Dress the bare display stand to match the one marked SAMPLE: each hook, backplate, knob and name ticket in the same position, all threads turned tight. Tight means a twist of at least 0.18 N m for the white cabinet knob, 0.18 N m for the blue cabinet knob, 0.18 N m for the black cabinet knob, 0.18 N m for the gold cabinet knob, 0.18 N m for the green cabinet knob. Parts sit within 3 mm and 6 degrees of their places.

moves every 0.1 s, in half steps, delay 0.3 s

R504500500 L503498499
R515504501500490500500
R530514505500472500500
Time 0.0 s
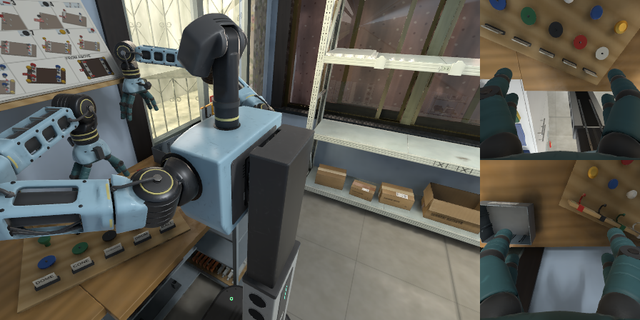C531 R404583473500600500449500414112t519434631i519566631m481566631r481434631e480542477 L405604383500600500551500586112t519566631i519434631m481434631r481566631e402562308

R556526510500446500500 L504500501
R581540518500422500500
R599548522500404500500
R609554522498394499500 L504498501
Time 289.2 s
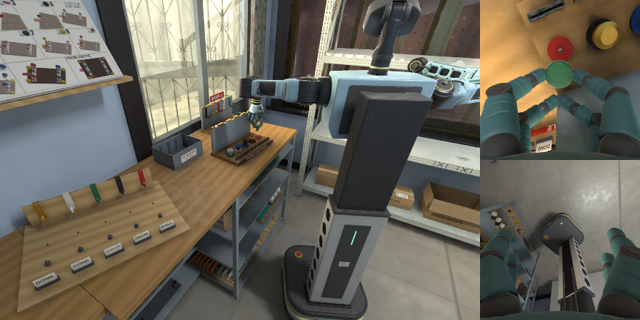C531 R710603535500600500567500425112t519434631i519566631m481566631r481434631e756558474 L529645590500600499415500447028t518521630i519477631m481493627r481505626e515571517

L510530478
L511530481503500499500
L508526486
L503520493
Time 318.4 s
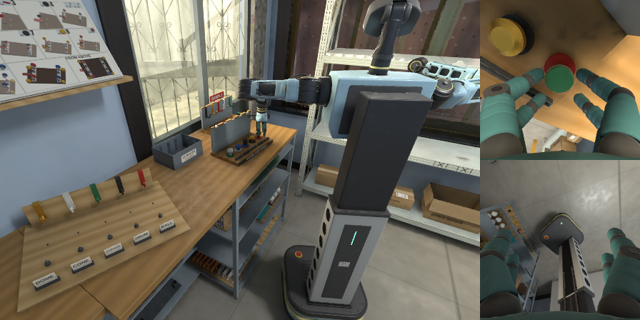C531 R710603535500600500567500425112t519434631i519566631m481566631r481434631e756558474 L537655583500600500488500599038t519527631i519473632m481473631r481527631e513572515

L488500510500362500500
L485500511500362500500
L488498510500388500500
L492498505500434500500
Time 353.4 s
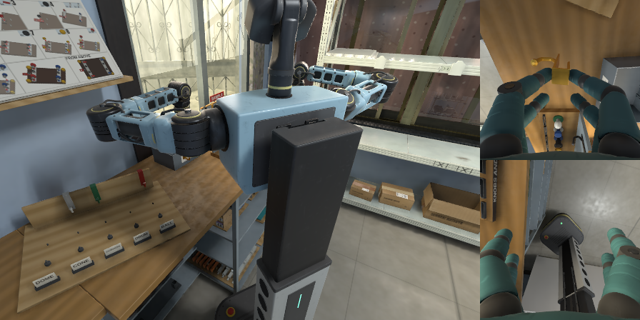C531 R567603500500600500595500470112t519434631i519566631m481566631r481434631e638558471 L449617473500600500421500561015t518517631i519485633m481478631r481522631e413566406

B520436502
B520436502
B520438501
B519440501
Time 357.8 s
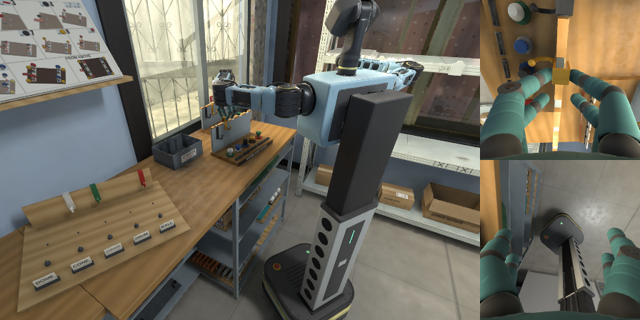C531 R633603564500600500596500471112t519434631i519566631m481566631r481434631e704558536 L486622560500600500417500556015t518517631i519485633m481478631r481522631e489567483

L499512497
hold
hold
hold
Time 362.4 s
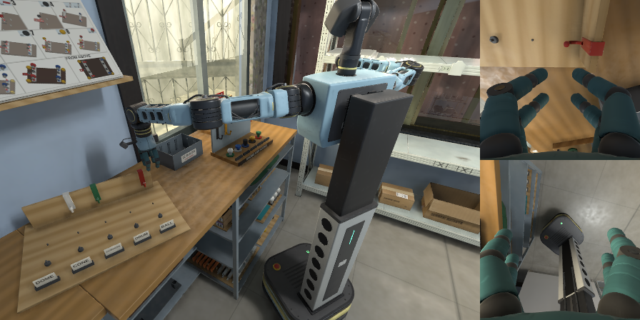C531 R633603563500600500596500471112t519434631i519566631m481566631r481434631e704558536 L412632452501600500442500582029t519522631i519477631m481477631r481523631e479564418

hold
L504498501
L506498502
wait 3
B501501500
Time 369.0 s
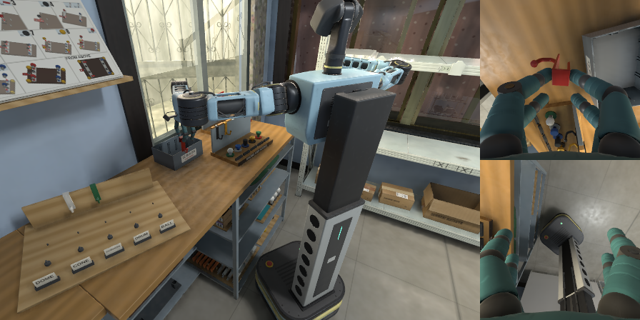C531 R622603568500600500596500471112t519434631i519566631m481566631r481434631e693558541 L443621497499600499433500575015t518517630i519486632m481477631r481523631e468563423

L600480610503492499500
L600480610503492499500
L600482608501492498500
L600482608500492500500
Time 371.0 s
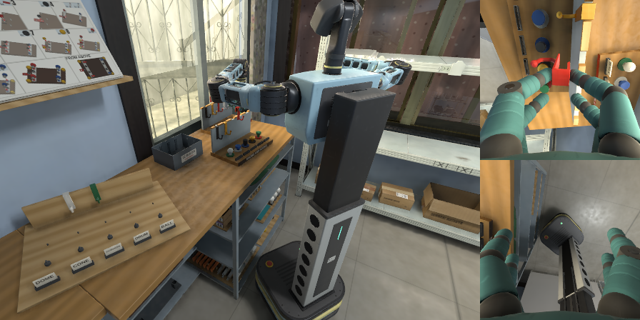C531 R622603568500600500596500471112t519434631i519566631m481566631r481434631e693558540 L505610567500600500421500561015t518517630i519486632m481477631r481523631e483566494

L475510514500496500500
L465522525500494500500
L459532529500494500500
L466538521
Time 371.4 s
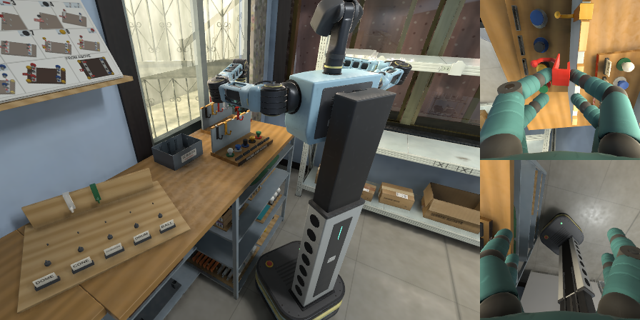C531 R622603568500600500596500471112t519434631i519566631m481566631r481434631e693558540 L503610568500600500421500561015t518517630i519486632m481477631r481523631e483566494

L478536513502496501500
L489524502
hold
hold
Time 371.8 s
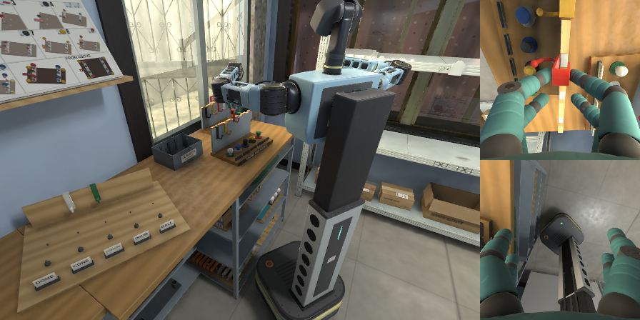C531 R622604569500600500596500471112t519434631i519566631m481566631r481434631e693558540 L497616573500600499419501559015t518517630i519486632m481477631r481523631e486567497

hold
hold
hold
hold
L498500495
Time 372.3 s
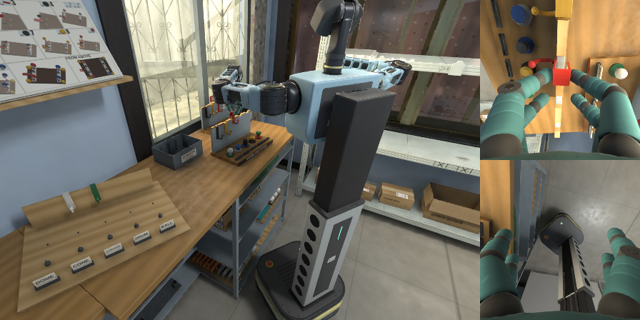C531 R622603568500600500596500471112t519434631i519566631m481566631r481434631e693558540 L496618573500600500418500558015t518517630i519486632m481477631r481523631e486569497

L496500494
hold
hold
hold
L501510498
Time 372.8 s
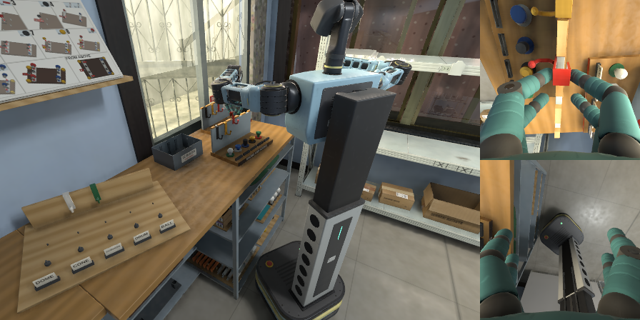C531 R622603568500600500596500471112t519434631i519566631m481566631r481434631e693558540 L496618573500600500418500558015t518517630i519486632m481477631r481523631e486569497

L503522499
L503534499
L501540498
L499540497
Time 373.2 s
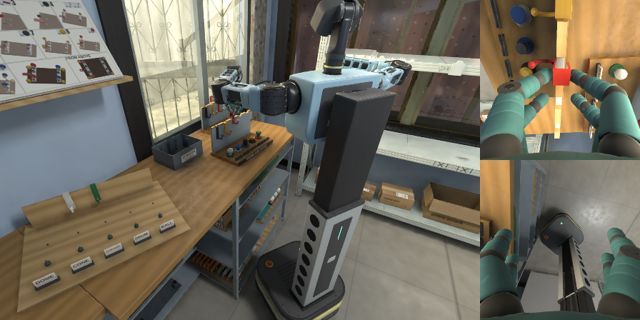C531 R622603568500600500596500471112t519434631i519566631m481566631r481434631e693558540 L496619573500600500418500558015t518517630i519486632m481477631r481523631e486569497

L499536497
L499524497
hold
hold
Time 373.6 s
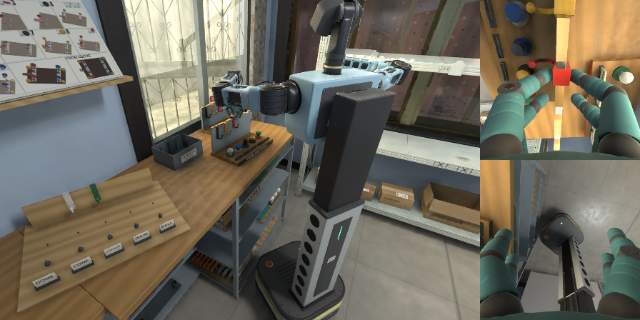C531 R622603568500600500596500471112t519434631i519566631m481566631r481434631e693558540 L496626573500600500418500558015t518517630i519486632m481477631r481523631e487572497

hold
Lt500500501i500507498
L499496497i500502499
L499482497t500501500i500499500m500499500r500501500
L499464497t500502499i500497500m500497500r500503500
L500440496m500499500r500501500
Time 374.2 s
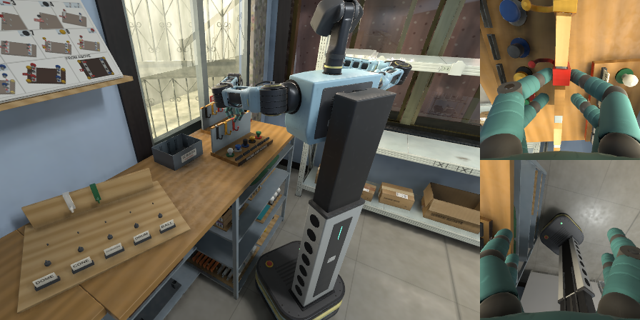C531 R622603568500600500596500471112t519434631i519566631m481566631r481434631e693558540 L496629573500600500418500558016t518517630i519486632m481477631r481523631e487573497

L500422496m500501500r500499500
L500412496t500501500i500493499
L500410496t500502501
L500422496i500495499
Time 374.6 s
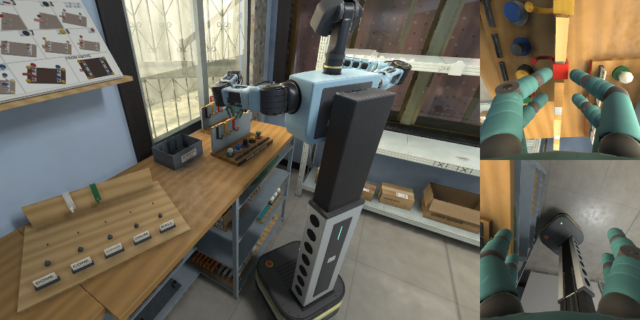C531 R622603569500600500596500471112t519434631i519566631m481566631r481434631e693558540 L496623574500600500418500558021t518520630i519483633m481476631r481525631e486571497

L500442496
L499466497i500500499
hold
hold
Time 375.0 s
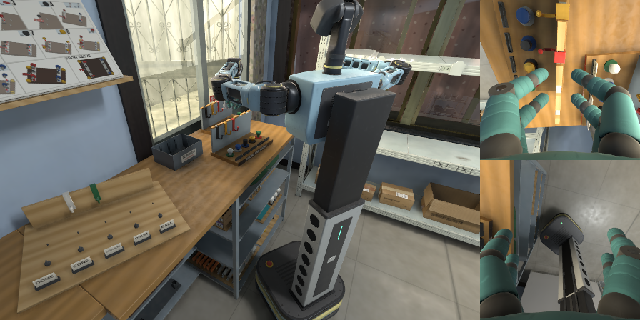C531 R622603568500600500596500471112t519434631i519566631m481566631r481434631e693558540 L496608573500600500418500558028t518521631i519477632m481477631r481523631e486564498

hold
L484502481500502500500
L463506462t501501500
L436514437501504498500
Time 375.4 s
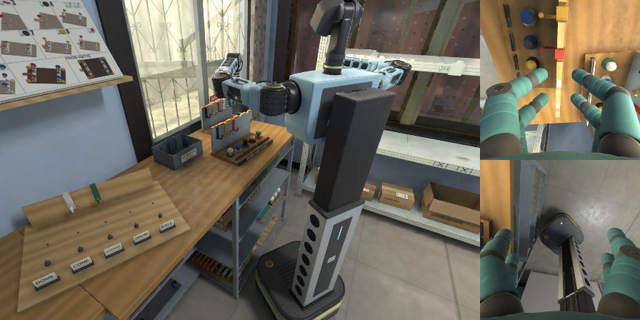C531 R622603568500600500596500471112t519434631i519566631m481566631r481434631e693558540 L496604573500600500418500558029t518522631i519477631m481477631r481523631e487562498

L414524416501506498500
L398532402500506500500
L391536393498506499500
L387536391498508499500
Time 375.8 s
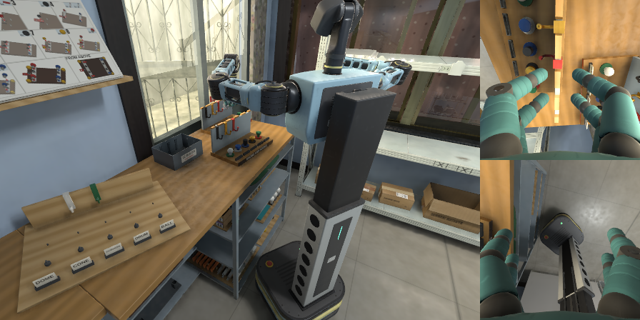C531 R623604569500600500596500471112t519434631i519566631m481566631r481434631e693558540 L491605568500600500419500559029t519522631i519477631m481477631r481523631e482563493

L386536389498508499500
L385536391498508499500
L387536391500506500500
L387536391500506500500
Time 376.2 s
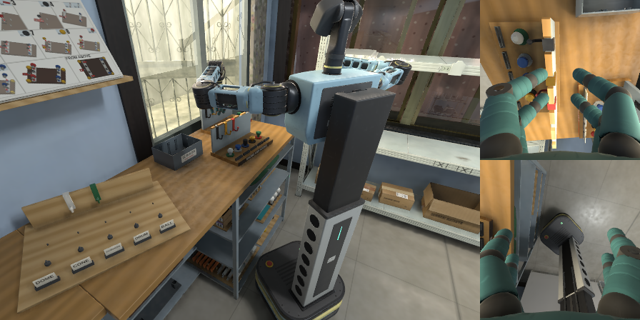C531 R622603568500600500596500471112t519434631i519566631m481566631r481434631e693558540 L472611550500600501422500562029t519523631i519477631m481477631r481523631e470567474

L387536391499506502500
L387536391497508501500
L390536390497508501500
L389534392499508502500
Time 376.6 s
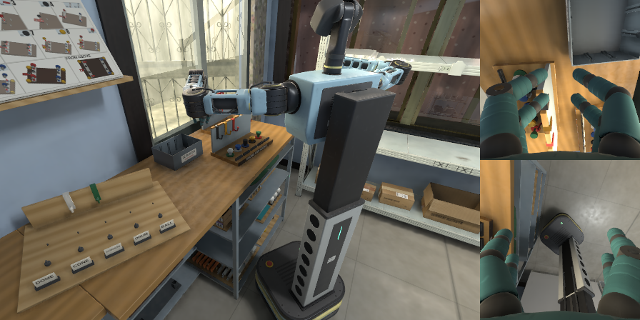C531 R622603568500600500596500471112t519434631i519566631m481566631r481434631e693558540 L451618531501600501425500566029t519523631i519477631m481477631r481523631e465568455

L389534392499506502500
L394534396499506502500
L402530403499506502500
L421524421
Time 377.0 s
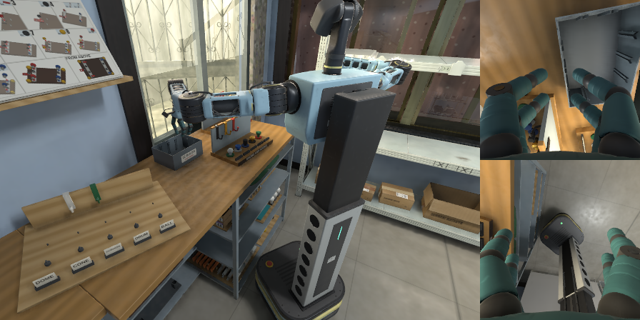C531 R622603568500600500596500471112t519434631i519566631m481566631r481434631e693558540 L431625511501600500428500569029t519523631i519477631m481477631r481523631e464568442

L443518442499504502500
L469510469
L488502487
L499498497
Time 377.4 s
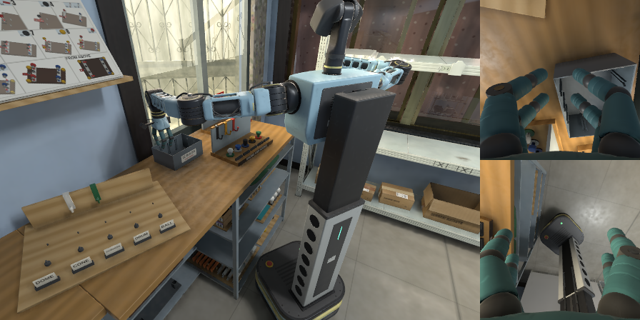C531 R622603568500600500596500471112t519434631i519566631m481566631r481434631e693558540 L413630494501600500431501572029t519523631i519477631m481477631r481523631e465569438

hold
hold
hold
hold
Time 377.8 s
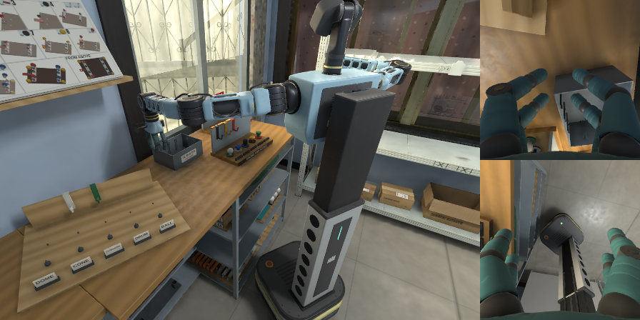C531 R622603568500600500596500471112t519434631i519566631m481566631r481434631e693558540 L408632490501600500431501573029t519523631i519477631m481477631r481523631e465569439

L506498502
hold
hold
hold
hold
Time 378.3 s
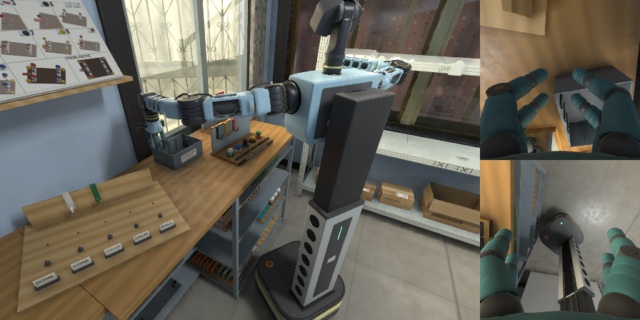C531 R622603568500600500596500471112t519434631i519566631m481566631r481434631e693558540 L408632490500600500431500573029t519523631i519477631m481477631r481523631e465569439

B499502500
B496507499
B491514497
B486521495
B481529494
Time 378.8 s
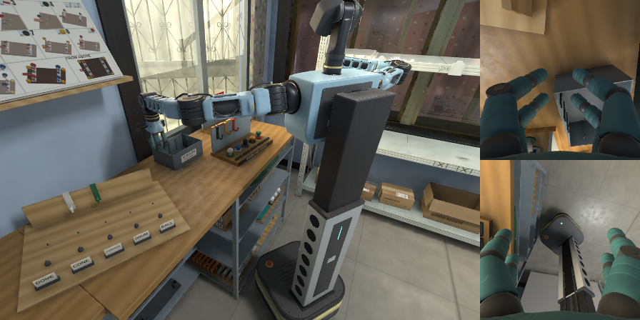C531 R622603568500600500596500471112t519434631i519566631m481566631r481434631e693558540 L409632490500600500431500573029t519523631i519477631m481477631r481523631e464569438

B477536492
B473541491
B470546490
B468550489
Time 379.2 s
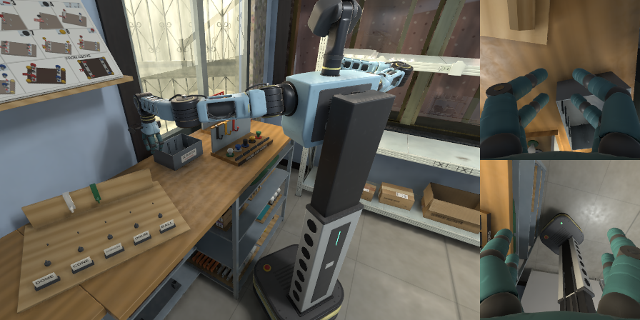C531 R619604559500600500595500470112t519434631i519566631m481566631r481434631e689558530 L404631484500600500432500574029t519523631i519477631m481477631r481523631e459569431

B466554488
B464557488
B462559488
B462559488
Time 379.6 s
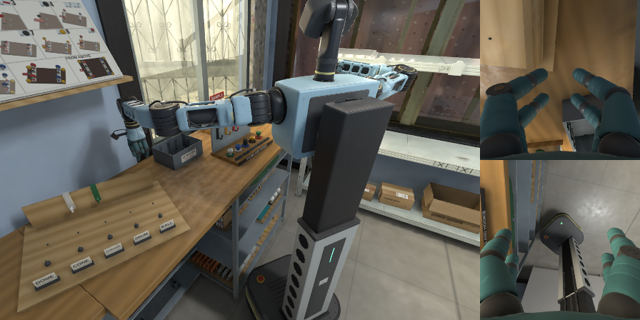C531 R609603538500600500594500467112t519434631i519566631m481566631r481434631e679558507 L393632469500600500435500576029t519523631i519477631m481477631r481523631e446569415

B462558487
B463557487
B465555488
B468551489
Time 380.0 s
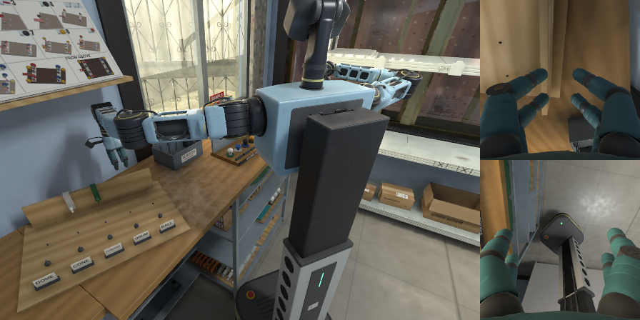C531 R596603511500600500593500463112t519434631i519566631m481566631r481434631e665558478 L377632451500600500437500578029t519523631i519477631m481477631r481523631e429569395

B470547490
B473542491
B476536492
B480530494
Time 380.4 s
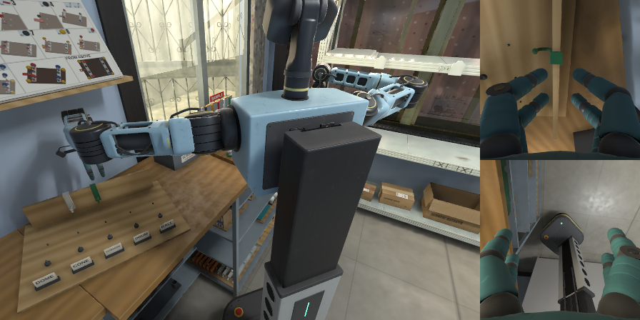C531 R583603487500600500592500460112t519434631i519566631m481566631r481434631e651558451 L362632434501600500440500580029t519523631i519477631m481477631r481523631e412569377

B485523495
B490516497
B495509498
hold
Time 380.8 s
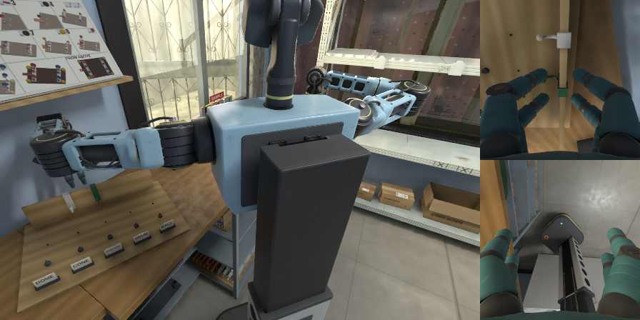C531 R574603470500600500591500458112t519434631i519566631m481566631r481434631e640558433 L352632423501600500442500582029t519523631i519477631m481477631r481523631e400569365

hold
hold
hold
hold
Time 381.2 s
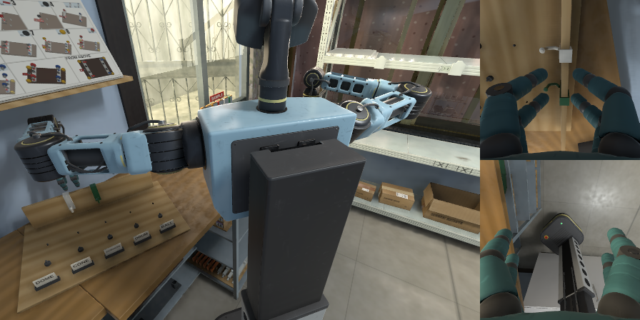C531 R571603466500600500590500457112t519434631i519566631m481566631r481434631e637558428 L348632421501600500443500582029t519523631i519477631m481477631r481523631e396569362

hold
hold
hold
hold
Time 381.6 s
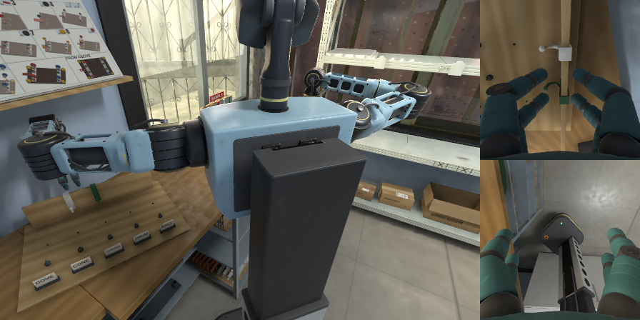C531 R571603466500600500590500457112t519434631i519566631m481566631r481434631e638558428 L349632421500600500443500582029t519523631i519477631m481477631r481523631e397569361

hold
hold
hold
L493512497
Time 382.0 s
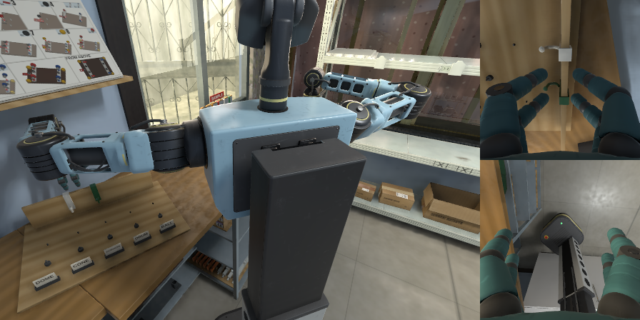C531 R571603467500600500590500457112t519434631i519566631m481566631r481434631e637558428 L349632421500600500443500582029t519523631i519477631m481477631r481523631e397569362

L484526496500498500500
L482544496
L484552496501496503500
L491550496501498503500
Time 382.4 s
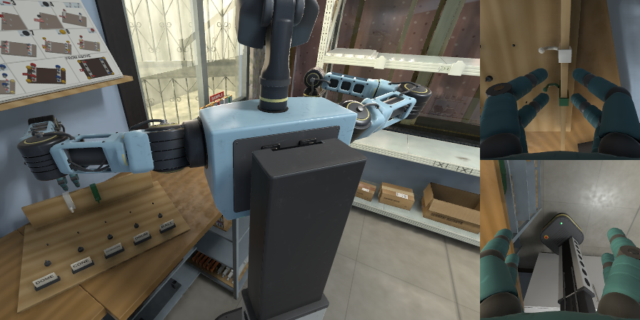C531 R571603466500600500590500457112t519434631i519566631m481566631r481434631e638558428 L348633421501600500443500582029t519523631i519477631m481477631r481523631e397569362

L497538497
L501520496
hold
L503500499
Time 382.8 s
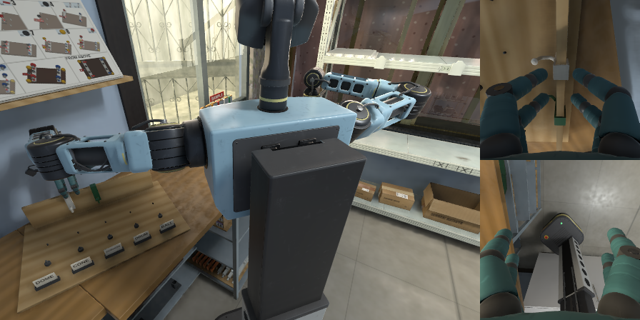C531 R571603466500600500590500457112t519434631i519566631m481566631r481434631e638558428 L345642421500600500442500581029t519523631i519477631m481477631r481523631e397572366

hold
hold
Lt500494500i500507500
Li500505501
Li500505501
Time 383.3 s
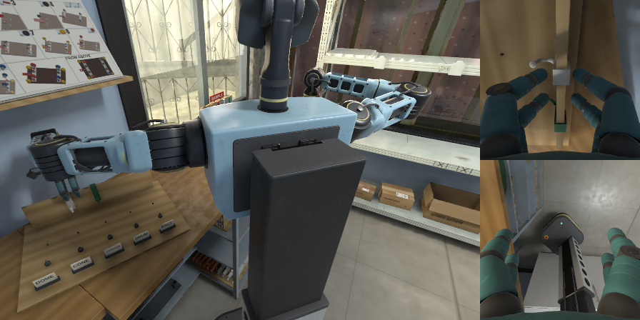C531 R571603466500600500590500457112t519434631i519566631m481566631r481434631e638558428 L345644420500600500442500581029t519523631i519477631m481477631r481523631e397573366

Li500506500
Lt499499500i500507500
Lt499498500i500508499
Li500508499
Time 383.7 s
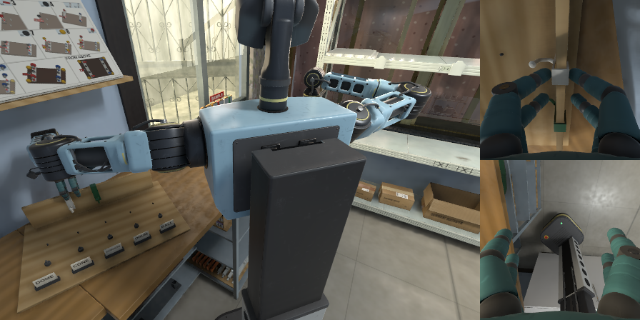C531 R571603466500600500590500457112t519434631i519566631m481566631r481434631e638558428 L345644420500600500442500581019t519518631i519482632m481477631r481523631e397573366

Lt499496499i500509498
Lt500495498
Lt500494497
Lt501493497
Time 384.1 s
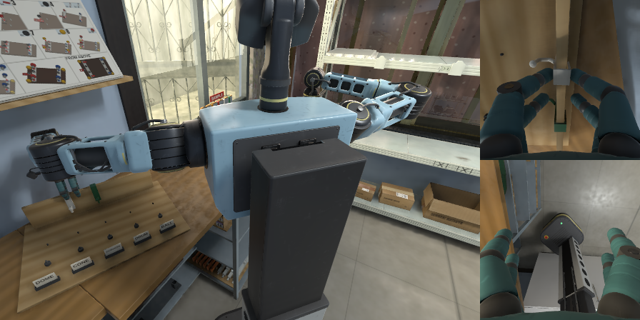C531 R571603466500600500590500457112t519434631i519566631m481566631r481434631e638558428 L345644420500600500442500581016t518518632i519486632m481477631r481523631e397573366

Lt502492496
hold
L501496498
L501480498
L501460498
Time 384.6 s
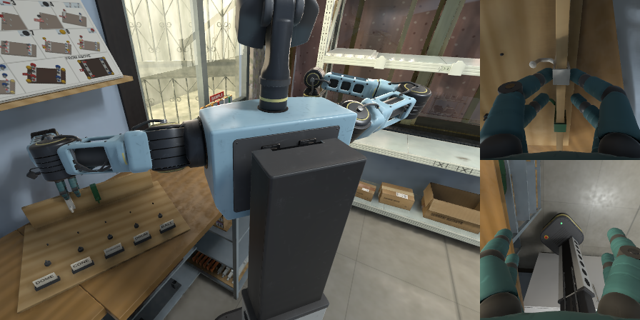C531 R571603466500600500590500457112t519434631i519566631m481566631r481434631e637558428 L345644420500600500442500581015t519517630i519486633m481477631r481523631e397573366

L503442499
L505434493
L517436477
L537442458
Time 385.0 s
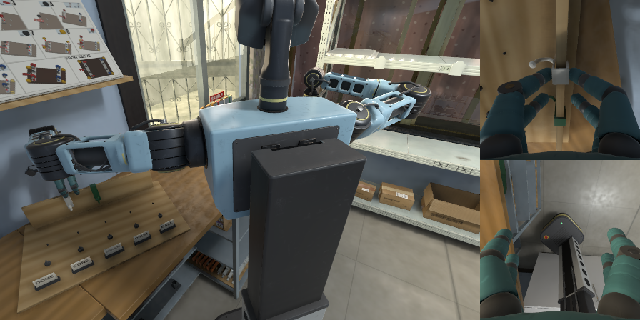C531 R571603466500600500590500457112t519434631i519566631m481566631r481434631e638558428 L345640420500600500442500581015t520516630i519485633m481477631r481523631e397572366

L571456454500496500500
L604466467499492497500
L626476505499488497500
L634482542499484497500
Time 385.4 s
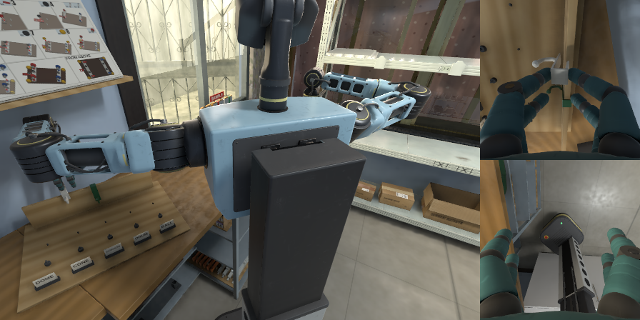C531 R571603467500600500590500457112t519434631i519566631m481566631r481434631e637558428 L349629416499600500441499581015t520515629i519485633m481477631r481523631e396568358

L635486568499482497500
L633486578500482496500
L633486578500482496500
L634484576501482498500
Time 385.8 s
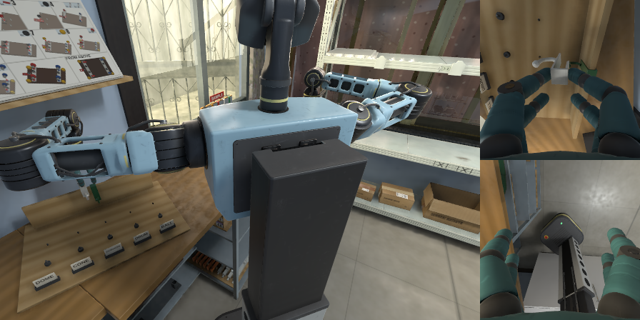C531 R571603466500600500590500457112t519434631i519566631m481566631r481434631e637558429 L370625418498600500435499576015t520515629i519484633m481477631r481523631e397564347

L634484576501482498500e498518574
L632484575501482498500e502518584
L631486577501482498500e508518593
L631486577501482498500e516518604
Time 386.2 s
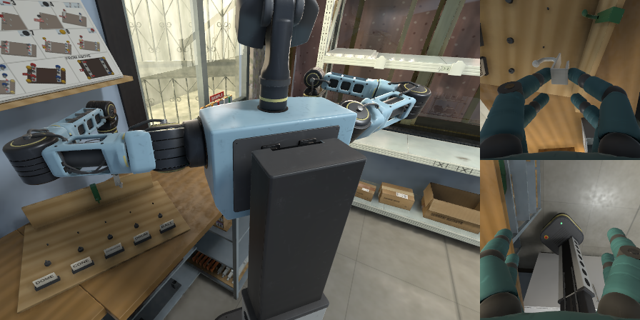C531 R571603466500600500590500457112t519434631i519566631m481566631r481434631e637558428 L394622433499600500427500568015t520515629i519484633m481477631r481523631e396567355

L631484577501482498500
L628484574501482498500
L623486570501482498500
L613486564501484498500
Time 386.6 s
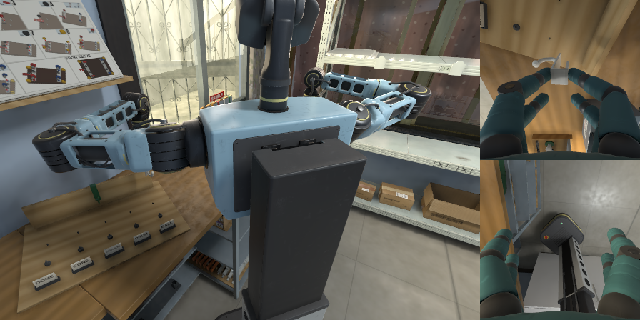C531 R571603467500600500590500457112t519434631i519566631m481566631r481434631e637558428 L417620447500600500420500559015t520515629i519484633m481477631r481523631e398570371

L592488552503488499500
L568492536502492501500
L538496519
hold
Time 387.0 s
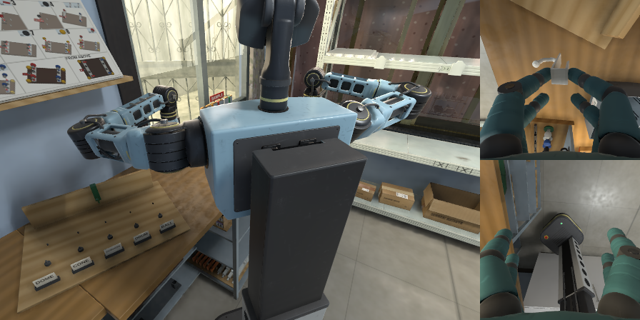C531 R572603467500600500590500457112t519434631i519566631m481566631r481434631e638558428 L439618460500600499414500550015t520515629i519484633m481477631r481523631e404573390

L503498499501498498500
hold
hold
hold
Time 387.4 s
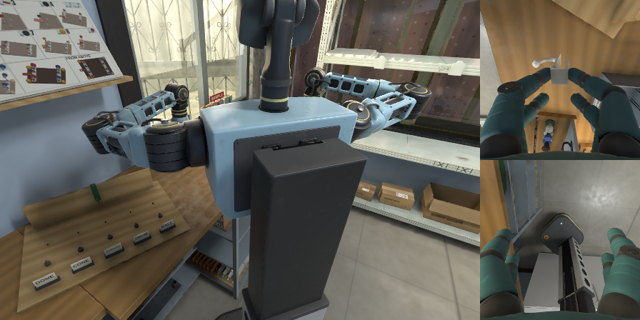C531 R572603467500600500590500457112t519434631i519566631m481566631r481434631e638558428 L445617464499600500412500548015t520515629i519484633m481477631r481523631e409573398

B503496499
B507490497
B513482496
B518475494
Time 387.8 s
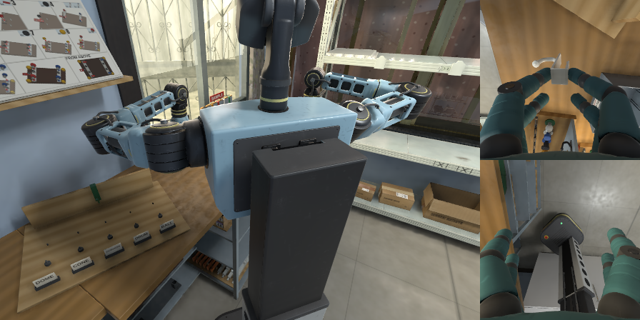C531 R572603467500600500590500457112t519434631i519566631m481566631r481434631e638558428 L445617464500600500412500547015t520515629i519484633m481477631r481523631e409573398

B523468492
B527462490
B531457489
B534453488
